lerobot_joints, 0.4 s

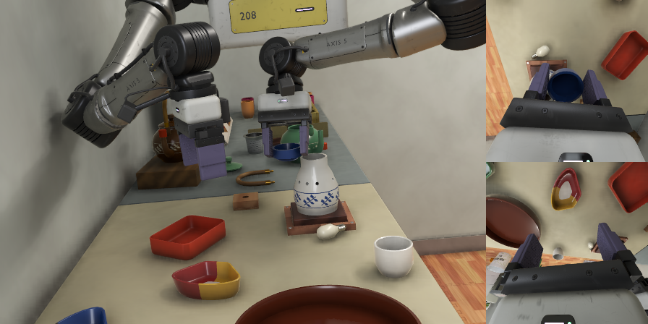R joints 43 25 -43 101 49 -113 119, 515 -154 210, 1 2 -100, -94 -35 -1, 94. L joints 74 13 -110 127 41 -89 -70, 326 -18 171, 38 -7 -92, -19 -98 0, 56. Torso joints 429. Base. Camera 1337 -61 424, -97 -4 -26, -1 99 -10
{"right_j1.pos": 42.9, "right_j2.pos": 24.6, "right_j3.pos": -42.8, "right_j4.pos": 101.0, "right_j5.pos": 49.3, "right_j6.pos": -113.4, "right_j7.pos": 118.7, "right_grip.pos": 100, "left_j1.pos": 73.6, "left_j2.pos": 12.5, "left_j3.pos": -110.1, "left_j4.pos": 127.1, "left_j5.pos": 41.4, "left_j6.pos": -89.4, "left_j7.pos": -69.9, "left_grip.pos": 59, "t1.pos": 428.7, "forward.pos": 0.0, "left.pos": 0.0, "turn_left.pos": 0.0}

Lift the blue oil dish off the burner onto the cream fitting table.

{"right_j1.pos": 42.9, "right_j2.pos": 24.6, "right_j3.pos": -42.7, "right_j4.pos": 101.0, "right_j5.pos": 49.3, "right_j6.pos": -113.4, "right_j7.pos": 118.7, "right_grip.pos": 100, "left_j1.pos": 72.1, "left_j2.pos": 6.2, "left_j3.pos": -112.1, "left_j4.pos": 108.7, "left_j5.pos": 41.2, "left_j6.pos": -75.0, "left_j7.pos": -85.4, "left_grip.pos": 57, "t1.pos": 428.6, "forward.pos": 0.0, "left.pos": 0.0, "turn_left.pos": 0.0}
